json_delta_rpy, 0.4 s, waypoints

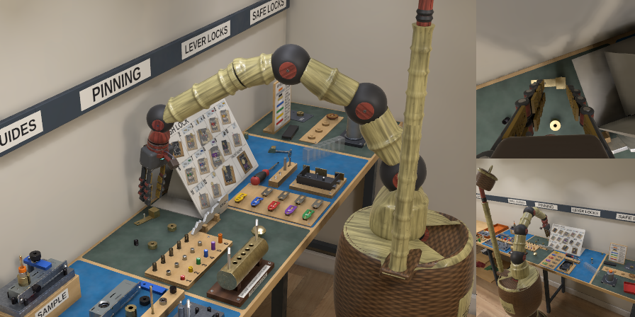R 757 187 88, 21 -6 -98, -28 -96 0, 41. Base. Camera -401 1773 1137, 43 -79 -43, -88 -47 0

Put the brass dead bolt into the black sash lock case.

{"arm": {"position": {"x": 1.7, "y": -7.8, "z": -1.2}, "rotation": {"roll": -0.6, "pitch": -1.4, "yaw": 0.4}}, "base": {"forward": 0.0, "left": -0.1, "turn_left": 0.0}}
